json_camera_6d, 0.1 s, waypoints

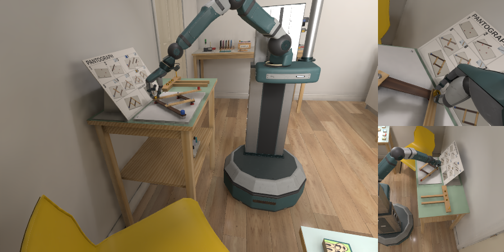R -171 -155 1031, 0 89 45, -98 10 -19, 3, tips 10 34 125, 19 60 126, 7 44 71. Base. Camera 1174, -7 -89 -46
{"arm": {"position": [-0.171, -0.155, 1.031], "rotation": [0.210, 0.436, -0.875, -0.978, 0.098, -0.186], "gripper": 0.003, "thumb": [0.010, 0.034, 0.125], "index": [0.019, 0.060, 0.126], "middle": [0.007, 0.044, 0.071]}, "base": [0.000, 0.000, 0.000]}

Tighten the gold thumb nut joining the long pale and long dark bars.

{"arm": {"position": [-0.172, -0.155, 1.031], "rotation": [0.209, 0.437, -0.875, -0.978, 0.097, -0.185], "gripper": 0.000, "thumb": [0.018, 0.042, 0.121], "index": [0.017, 0.051, 0.124], "middle": [0.007, 0.044, 0.071]}, "base": [0.000, 0.000, 0.000]}
